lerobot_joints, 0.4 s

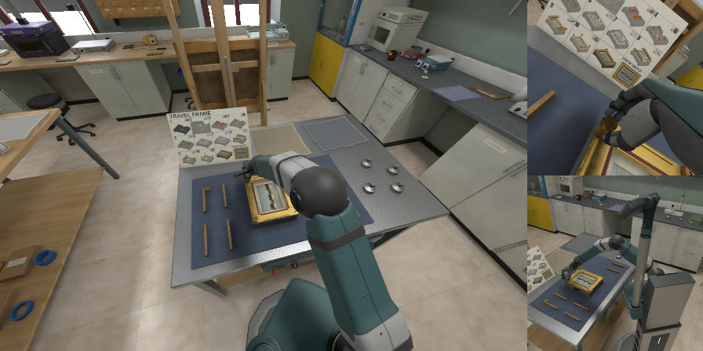R joints -59 49 84 9 16, 392 604 93, -12 11 -99, 68 73 0, 22, tips 10 26 123, 25 62 125, 6 65 125. Torso joints 690. Base. Head 36 51. Camera 2 218 776, 51 37 -78, 59 -81 0
{"j1.pos": -59.3, "j2.pos": 49.0, "j3.pos": 83.7, "j4.pos": 9.2, "j5.pos": 15.6, "grip.pos": 23, "thumb_x.pos": 10.5, "thumb_y.pos": 26.1, "thumb_z.pos": 123.4, "index_x.pos": 25.0, "index_y.pos": 62.1, "index_z.pos": 125.4, "middle_x.pos": 6.3, "middle_y.pos": 64.9, "middle_z.pos": 124.7, "t1.pos": 690.4, "forward.pos": 0.0, "left.pos": 0.0, "turn_left.pos": 0.0, "pan.pos": 35.9, "tilt.pos": 51.0}

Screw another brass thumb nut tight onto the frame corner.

{"j1.pos": -59.2, "j2.pos": 49.0, "j3.pos": 83.6, "j4.pos": 9.2, "j5.pos": 15.6, "grip.pos": 36, "thumb_x.pos": 16.3, "thumb_y.pos": 22.6, "thumb_z.pos": 124.0, "index_x.pos": 23.8, "index_y.pos": 71.3, "index_z.pos": 125.0, "middle_x.pos": 6.3, "middle_y.pos": 71.9, "middle_z.pos": 125.7, "t1.pos": 690.4, "forward.pos": 0.1, "left.pos": 0.0, "turn_left.pos": 0.0, "pan.pos": 36.0, "tilt.pos": 51.0}
